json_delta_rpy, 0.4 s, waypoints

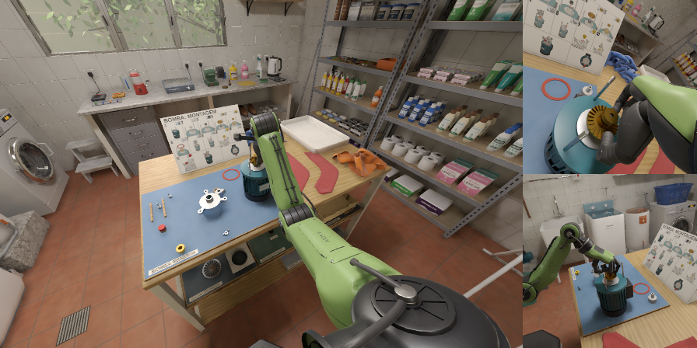R 649 -297 216, 0 0 -100, 91 -42 1, 19, tips 17 25 107, 17 73 109, 6 44 73, -10 40 65. Base. Head -27 41. Camera 127 -39 639, 67 -35 -65, -46 -89 0

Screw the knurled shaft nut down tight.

{"arm": {"position": {"x": 20.3, "y": -2.8, "z": 0.3}, "rotation": {"roll": 0.2, "pitch": 0.1, "yaw": 1.0}, "grip": 0.17, "thumb": {"thumb_x": -0.3, "thumb_y": 0.3, "thumb_z": 0.0}, "index": {"index_x": 0.3, "index_y": -5.1, "index_z": -1.0}, "middle": {"middle_x": 0.0, "middle_y": 0.0, "middle_z": 1.0}, "ring": {"ring_x": 0.0, "ring_y": 0.0, "ring_z": 0.1}}, "base": {"forward": -0.3, "left": 0.0, "turn_left": -0.1}}
